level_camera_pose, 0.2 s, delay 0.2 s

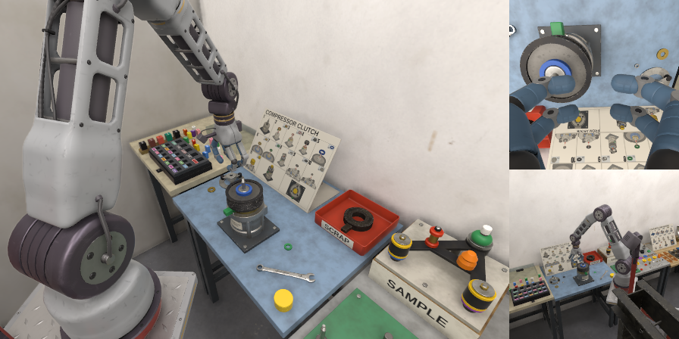R -105 473 727, 0 100 0, -60 0 80, 35, tips 19 -26 130, 18 25 130, -18 25 130, -18 -25 130. Base. Camera 709, -3 56 83, 100 6 0
R474618432500600500440500580035t500500500i500500500m500500500r500500500 B500500500

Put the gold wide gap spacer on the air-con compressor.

R459627451500600501440499580038t500499501i500502501m500501501r500499501
